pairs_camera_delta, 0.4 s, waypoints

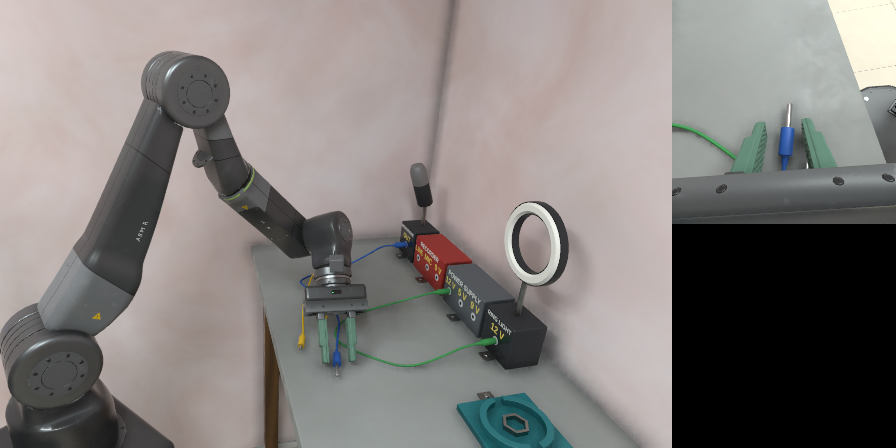R 5 229 836, 8 95 -32, -98 2 -19, 36. Base. Camera 1373, 6 -92 -39

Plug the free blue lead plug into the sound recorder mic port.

position x=-1 y=-1 z=+8 rotation rx=+0.0 ry=+0.0 rz=+0.0 | base forward=+0 left=+0 turn_left=+0.0
